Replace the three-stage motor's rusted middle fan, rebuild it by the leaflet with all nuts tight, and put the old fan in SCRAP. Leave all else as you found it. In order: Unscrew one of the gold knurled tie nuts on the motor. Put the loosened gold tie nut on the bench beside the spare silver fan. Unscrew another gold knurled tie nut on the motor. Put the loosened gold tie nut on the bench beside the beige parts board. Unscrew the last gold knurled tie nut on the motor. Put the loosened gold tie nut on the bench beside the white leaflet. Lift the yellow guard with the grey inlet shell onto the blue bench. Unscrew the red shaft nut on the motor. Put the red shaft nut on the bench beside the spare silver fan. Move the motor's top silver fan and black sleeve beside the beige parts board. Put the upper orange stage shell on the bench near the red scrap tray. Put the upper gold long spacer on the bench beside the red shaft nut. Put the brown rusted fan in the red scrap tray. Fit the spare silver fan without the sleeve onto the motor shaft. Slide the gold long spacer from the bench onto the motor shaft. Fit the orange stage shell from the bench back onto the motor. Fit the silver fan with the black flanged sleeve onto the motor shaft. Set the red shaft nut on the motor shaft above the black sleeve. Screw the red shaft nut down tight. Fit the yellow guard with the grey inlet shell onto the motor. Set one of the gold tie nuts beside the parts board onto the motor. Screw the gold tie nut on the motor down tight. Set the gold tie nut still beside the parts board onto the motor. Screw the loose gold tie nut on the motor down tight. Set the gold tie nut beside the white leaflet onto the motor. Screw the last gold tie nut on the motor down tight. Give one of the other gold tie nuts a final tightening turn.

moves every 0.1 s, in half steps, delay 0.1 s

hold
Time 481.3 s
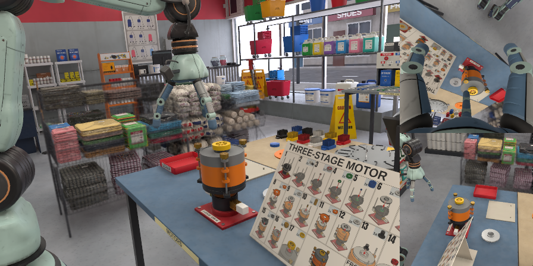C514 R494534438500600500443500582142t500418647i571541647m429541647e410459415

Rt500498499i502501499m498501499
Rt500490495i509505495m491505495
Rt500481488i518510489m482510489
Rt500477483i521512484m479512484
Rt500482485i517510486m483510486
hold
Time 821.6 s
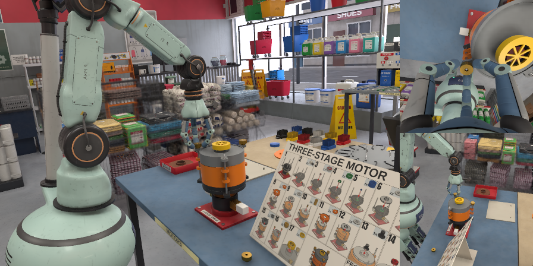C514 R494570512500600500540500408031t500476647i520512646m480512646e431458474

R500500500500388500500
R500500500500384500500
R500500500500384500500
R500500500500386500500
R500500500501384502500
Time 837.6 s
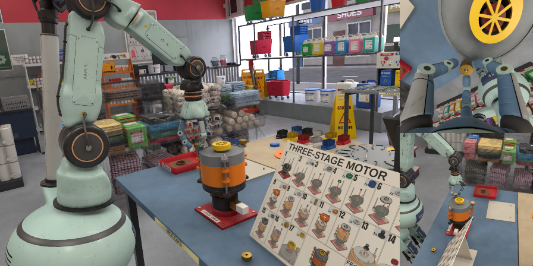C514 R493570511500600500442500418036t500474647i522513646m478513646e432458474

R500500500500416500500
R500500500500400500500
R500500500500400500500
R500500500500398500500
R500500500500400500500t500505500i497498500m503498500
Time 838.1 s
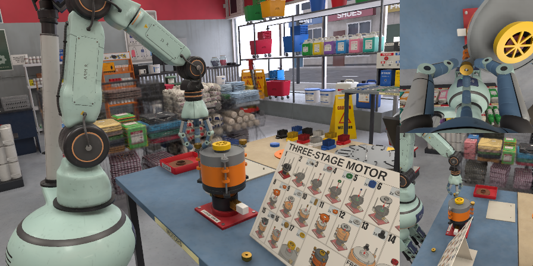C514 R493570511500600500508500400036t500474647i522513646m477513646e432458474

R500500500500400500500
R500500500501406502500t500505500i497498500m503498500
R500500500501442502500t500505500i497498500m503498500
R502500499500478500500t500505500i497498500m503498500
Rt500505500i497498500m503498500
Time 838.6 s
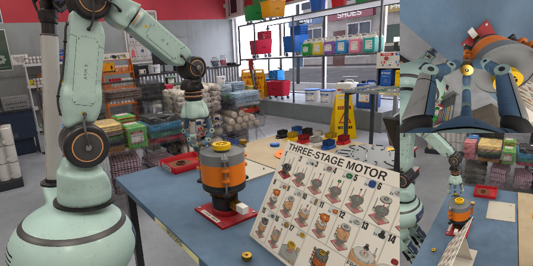C514 R493570511500600500578500438026t500481647i518511646m481511646e432458474

R500500500t500500499i496498500m504498500
Rt500499499i500501500m504498500
Rt500502499i499500500m499500500
Rt500512496i489494495m510494495
Rt500519492i480488489m518490489
Rt500519491i479487487m519489488
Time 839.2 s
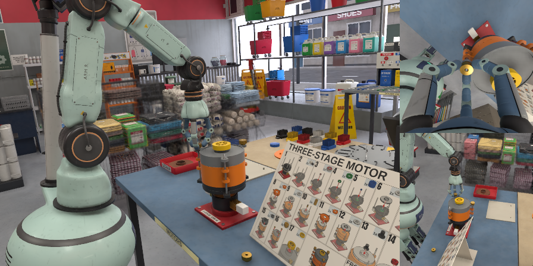C514 R494570511500600500579500438022t500482647i517510647m484509646e432458474

hold
R502500499500506500500
R500500500500532500500
R500500500500554500500t500518491i479487487m519488488
R502500499500540500500t500517492i480489488m517488489
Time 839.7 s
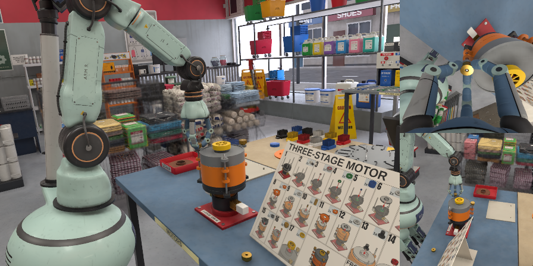C514 R493571511500600500564500423019t500483646i517507646m487511645e432458474

R502500499500516500500t500519490i476490485m518484487
Rt500522488i472490483m519482485
Rt500524486i469489480m521480483
Rt500518490i476490486m517486488
Rt500506498i491497497m506495497
R503498500t500499500i501500500m499501500
Rt500497500i503502500m497501500
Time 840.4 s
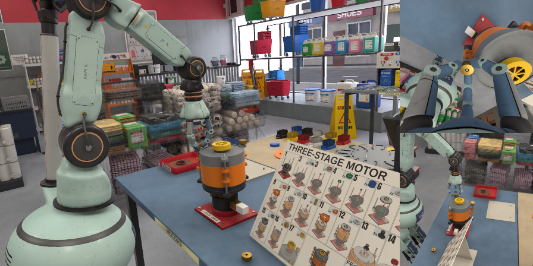C514 R493570511499600500559500419021t500482647i519506647m487512645e432458474

Rt500495500i504503500m496502500
Rt500492499i505506500m492502500
Ri502505500m492501501
Rt500497500m495500501
hold
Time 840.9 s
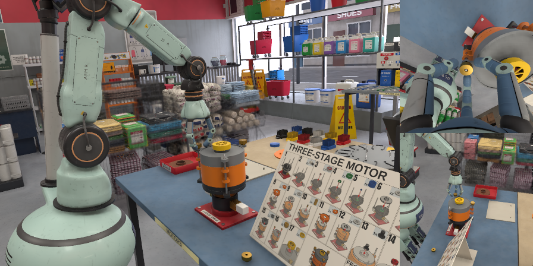C514 R494570511500600500558500419036t500473646i523512646m479514646e432458474

hold
Ri500501500
Rm499499500
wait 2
R500486500
R500472500
R501464494500498500500
R505460484500496500500t500499500m499501500
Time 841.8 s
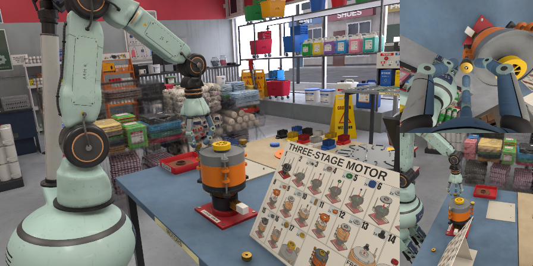C514 R494567511500600500558500419036t500474647i523513646m477513646e431458473

R516470458500488500500
R526484432500480500500
R532494413500474500500
R535500405500470500500
R539502400499468498500
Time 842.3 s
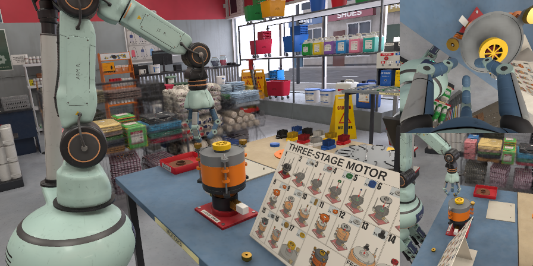C514 R500561495500600501571501430038t500473647i523513646m476514646e427457471

R539506400499468498500
R537512401497468500500
R537520404497468500500
R537530401499468498500
R535540405499468498500
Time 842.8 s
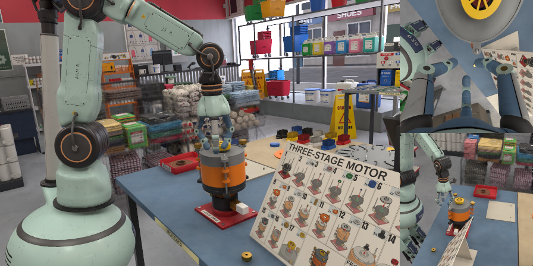C514 R510564468499600501589501455038t500473647i523513646m476514646e436459471

R533550412497468500500
R532560420497468500500i501500500
R528574428499468498500
R524584436499468498500
R520592447499466498500
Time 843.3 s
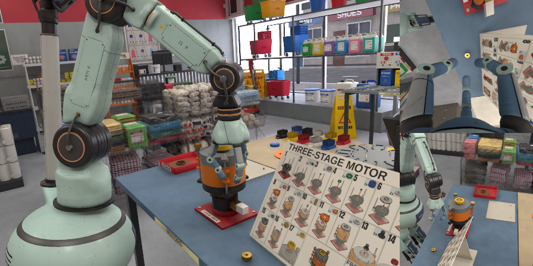C514 R518580446499600501599501483038t500473647i523513646m476514646e455465464

R517598459499468498500
R511602471499470498500
R507602480499472498500
R506590488499478498500
R502572493499486498500
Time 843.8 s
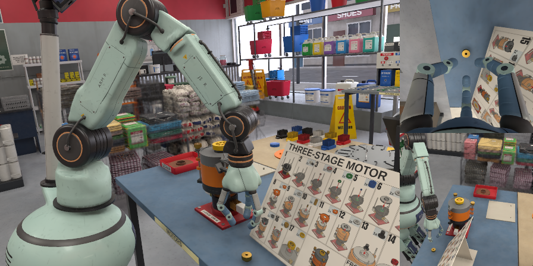C514 R522604437499600501600500510038t500473647i524513646m476514646e471474457

R500548497499494498500
R500530500
R500514500
R500504500
hold
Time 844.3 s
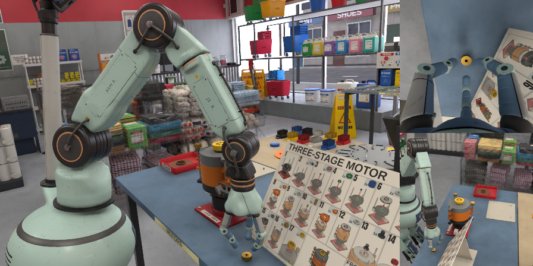C514 R522617436500600500599500516038t500473647i524513646m476514646e479481455

hold
hold
R500510500
R500522500
R500532500
R500538500t500506500i496498500m504498500
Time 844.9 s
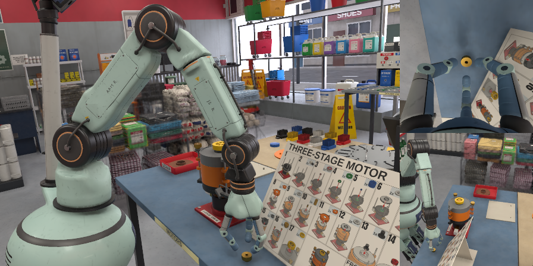C514 R522619436500600500599500516038t500473647i524513646m476514646e480482454

R500532500
R500522500t500506500i496498500m504498500
Rt500506500i496498500m504498500
R500502500t500506500i496498500m504498500
Rt500506500i496498500m504497500
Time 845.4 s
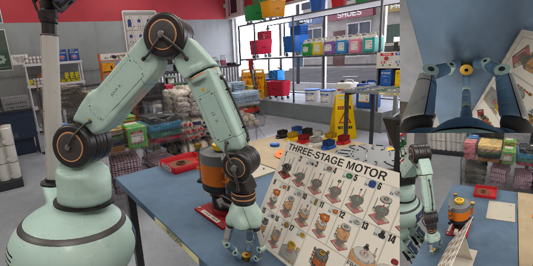C514 R522626436500600500599500516027t500480647i519511646m481511647e484486453

Rt500501500i496498500m500499500
Rt500504498i496498498m504497498
Rt500510495i489493494m512493494
Rt500516492i483490490m519489489
Rt500512494i487492493m515492492
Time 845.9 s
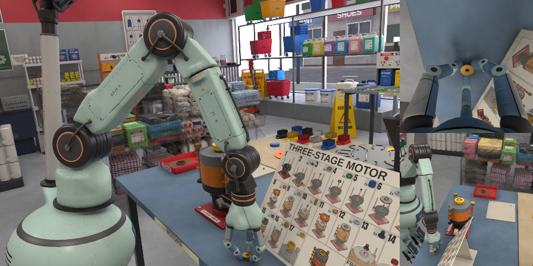C514 R522626436500600500599500516021t500483647i516510646m482510647e484486453

R500498500
R500486500
R500472500500496500500i487492493
R498448501500482500500
R500428503500464500500
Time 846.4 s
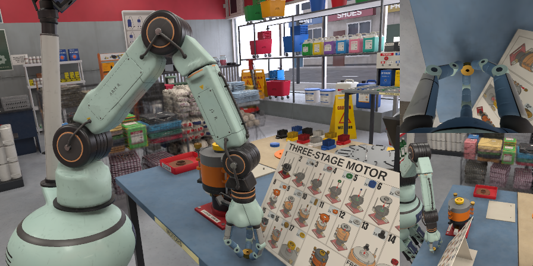C514 R522623436500600500599500517020t500485646i516510646m483510646e483485454

R499418506500440500500
R499416508500420500500t500512494i485491491m517491491
R497416512498408501500t500514493i483490490m519490490
R497418515498406501500t500515492i481489488m520489488
R497418522501402502500
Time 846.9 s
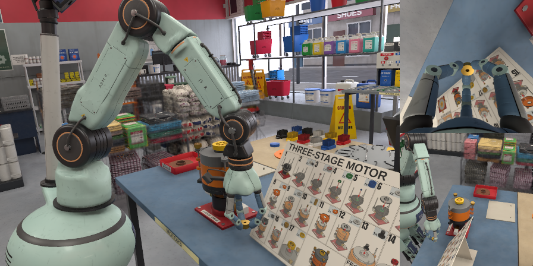C514 R522599438500600500564500577020t500485646i516509646m483510646e465470460

R495422526501404502500i481489489
R494424532500404500500
R493428540500404500500
R492432549500402500500
R490438556501402502500
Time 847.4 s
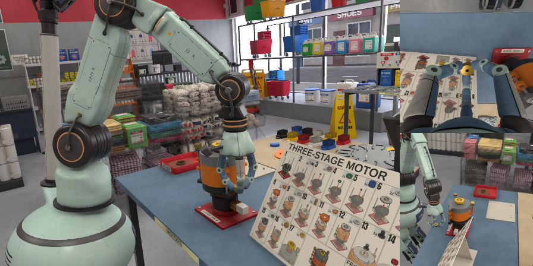C514 R520580446500600500488500599019t500485646i516509646m483510646e454464465

R487446563501404502500
R487454568500404500500
R486464574500406500500
R486474577501414502500
R486484574501436502500
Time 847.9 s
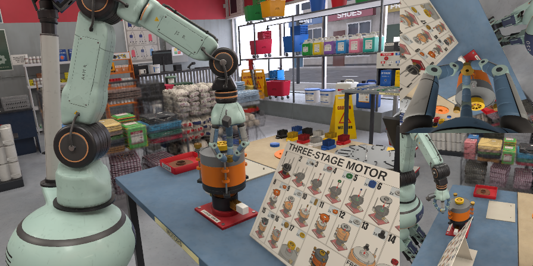C514 R517566463500600499414501552019t500485646i516509646m483510646e441460471

R487490565503458500500
R490496546503480500500
R493498528t500513494i484490491m518491491
R498500514t500510495i487492493m515493493
hold
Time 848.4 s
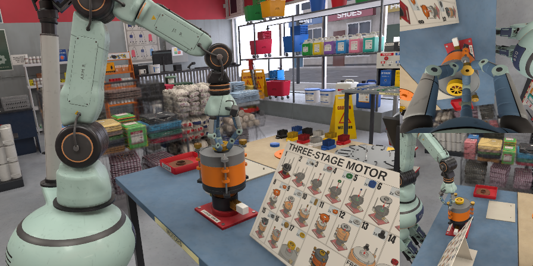C514 R514563478500600500402500519020t500485646i516509646m483510646e437459473

hold
hold
R503506498
R504512499
R504518499
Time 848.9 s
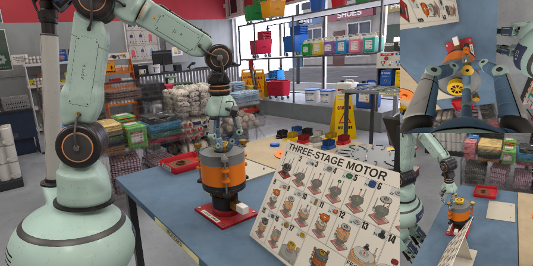C514 R514564479500600500402500519020t500484646i516509646m483510646e438459473

R502522499
R500520500
R500516500500504500500
R500508500500530500500
R499502498500560500500
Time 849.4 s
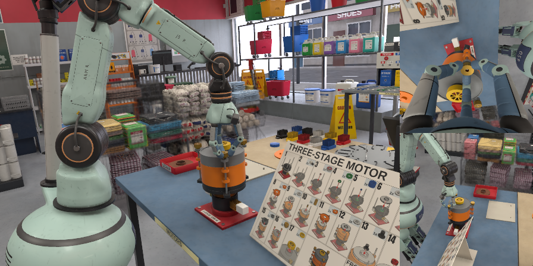C514 R515569479500600500404500528020t500484646i517509646m484511646e441460473

R499502498500588500500t500512494i484492491m516491491
R499502498498606501500t500511495i485493492m515491492
R496502498498614501500t500513494i482493491m516489491
R497502500500614500500t500514493i480493489m518487489
R497502500500616500500t500515493i479493489m519486489
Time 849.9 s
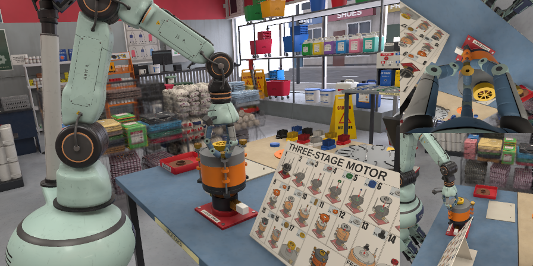C514 R514569478500600500458500591020t500485646i517507646m484512646e441460473

R497502500500616500500
R497502500500616500500i479494489
R498500501500616500500
R498500501500614500500
R500502500500614500500
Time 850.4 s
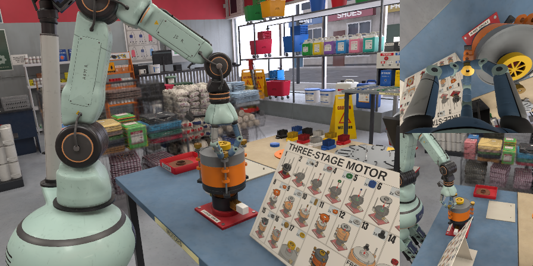C514 R513569478500600500561500579019t500485646i517508645m484511646e440460473

R501502502501614502500i478494489m519485488
R501502502501616502500
R501502502500618500500
R501500502500614500500
R502500499500614500500
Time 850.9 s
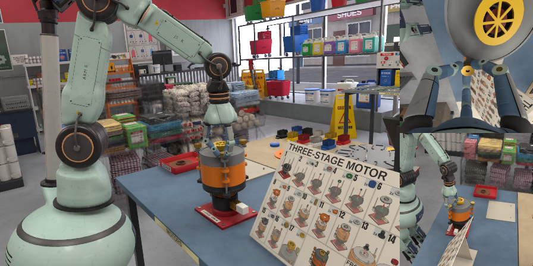C514 R513569479500600500599500483019t500485646i516509645m483510646e440460473

R502502499500616500500
R502502499500616500500t500514493i478494489m520488488
R502500499500614500500
R502502499500614500500
R500502497500616500500
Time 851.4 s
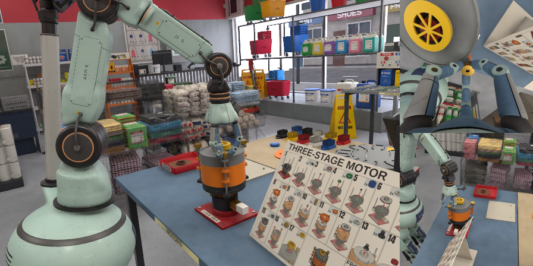C514 R514569480500600500531500405019t500485646i516509646m483509646e440460473

R500500497500616503500m521490488
R500502497500616503500
R499502496500614500500
R499502496500612500500t500511495i484493492m517494492
R498502497498598501500t500504499i494498498m506498498
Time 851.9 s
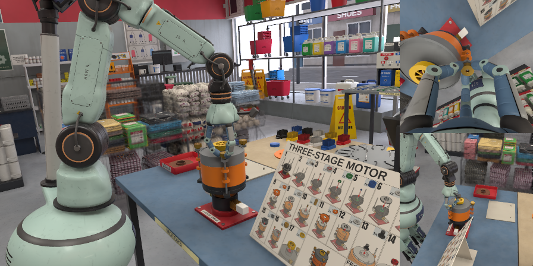C514 R515569479500600501424501435019t500485646i516510646m482508646e441460473

R498502497498572501500t500499500i501501500m499501500
R496500498500512500500t500497500i502502500m497501500
R493500498500454500500t500496499i504503500m496502500
R496500498500416500500t500493499i505503500m496504500
R499500498500394500500t500493499i503501500m499503500
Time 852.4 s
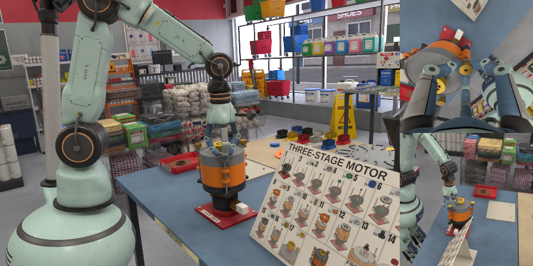C514 R514569479500600500427500431030t500479646i520512646m478510646e440460473

R500500500500388500500i501500501
R500500500500386500500t500499500
R500500500500384500500
R500500500500386500500
R500500500500384500500
